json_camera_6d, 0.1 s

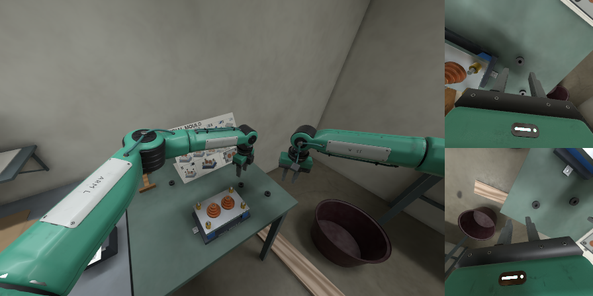R 282 132 632, 1 81 59, -95 -19 27, 29. L 96 115 730, -1 81 59, 64 -45 63, 45. Base. Camera 637, 0 -81 -59
{"right": {"position": [0.282, 0.132, 0.632], "rotation": [-0.326, 0.562, -0.760, -0.946, -0.188, 0.266], "gripper": 0.029}, "left": {"position": [0.096, 0.115, 0.730], "rotation": [-0.772, -0.382, 0.508, 0.635, -0.452, 0.626], "gripper": 0.045}, "base": [0.000, 0.000, 0.000]}

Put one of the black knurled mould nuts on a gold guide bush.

{"right": {"position": [0.281, 0.132, 0.632], "rotation": [-0.326, 0.563, -0.760, -0.945, -0.186, 0.267], "gripper": 0.029}, "left": {"position": [0.096, 0.149, 0.758], "rotation": [-0.779, -0.381, 0.499, 0.628, -0.464, 0.626], "gripper": 0.045}, "base": [0.000, 0.000, 0.000]}
